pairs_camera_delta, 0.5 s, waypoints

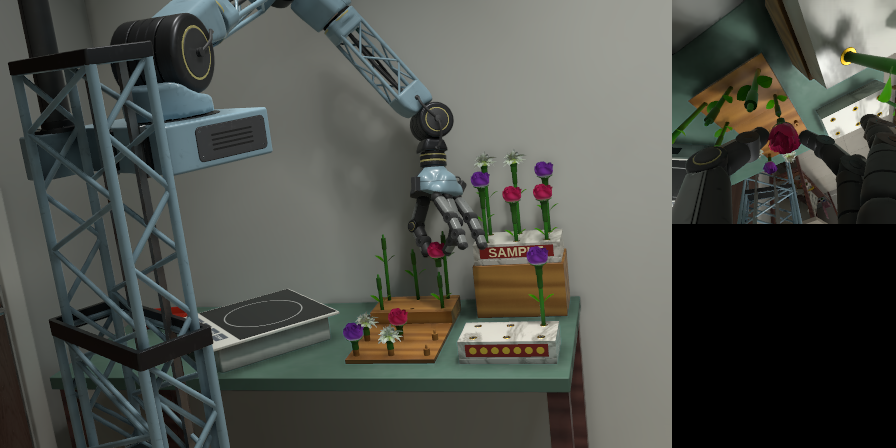R 224 49 1919, 4 100 -7, 62 -8 -78, 39, tips 0 -32 176, 30 105 171, 0 31 178, -30 105 171. Camera 666, -13 -97 -21

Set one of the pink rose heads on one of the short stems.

position x=+2 y=+6 z=+5 rotation rx=+0.1 ry=+0.0 rz=+0.0 grip=-14 thumb thumb_x=+0 thumb_y=+5 thumb_z=-1 index index_x=+0 index_y=+0 index_z=+0 middle middle_x=+0 middle_y=-8 middle_z=-2 ring ring_x=+0 ring_y=+0 ring_z=-1
